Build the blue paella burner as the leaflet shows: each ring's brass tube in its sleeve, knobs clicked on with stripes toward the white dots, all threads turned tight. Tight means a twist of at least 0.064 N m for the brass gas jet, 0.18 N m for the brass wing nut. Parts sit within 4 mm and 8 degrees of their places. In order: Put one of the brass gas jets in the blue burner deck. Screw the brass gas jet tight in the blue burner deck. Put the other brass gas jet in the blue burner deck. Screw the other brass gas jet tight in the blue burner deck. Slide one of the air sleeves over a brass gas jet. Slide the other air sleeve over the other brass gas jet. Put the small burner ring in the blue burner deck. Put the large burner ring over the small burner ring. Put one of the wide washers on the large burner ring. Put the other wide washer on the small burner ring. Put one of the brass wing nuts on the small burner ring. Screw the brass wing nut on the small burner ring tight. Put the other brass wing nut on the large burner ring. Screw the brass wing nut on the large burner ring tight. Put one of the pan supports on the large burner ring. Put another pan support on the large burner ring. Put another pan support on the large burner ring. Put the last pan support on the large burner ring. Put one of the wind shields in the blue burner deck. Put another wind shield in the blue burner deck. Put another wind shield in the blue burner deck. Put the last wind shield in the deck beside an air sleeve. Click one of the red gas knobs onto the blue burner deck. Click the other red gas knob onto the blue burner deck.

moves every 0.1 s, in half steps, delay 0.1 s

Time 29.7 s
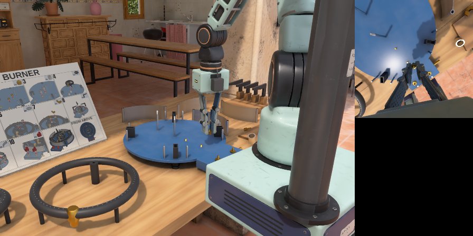C520 R523593478501600501590499544014e559455432

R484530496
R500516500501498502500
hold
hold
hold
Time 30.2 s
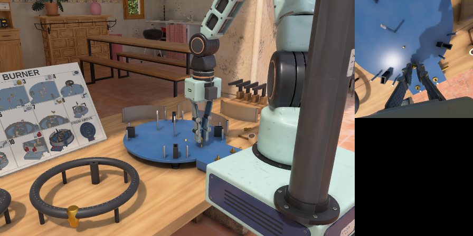C520 R519598477500600501585500552014e557459438

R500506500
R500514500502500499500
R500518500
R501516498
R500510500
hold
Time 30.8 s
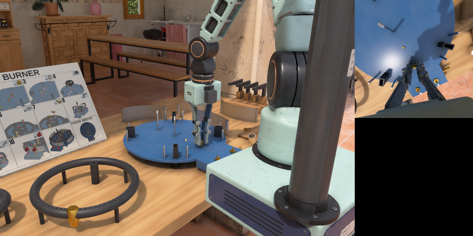C520 R519601477500600502585499553014e556460439

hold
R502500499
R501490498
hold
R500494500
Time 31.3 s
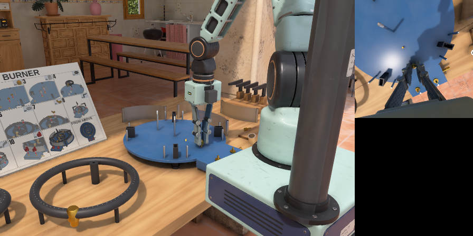C520 R519600477500600502585499552014e556459438

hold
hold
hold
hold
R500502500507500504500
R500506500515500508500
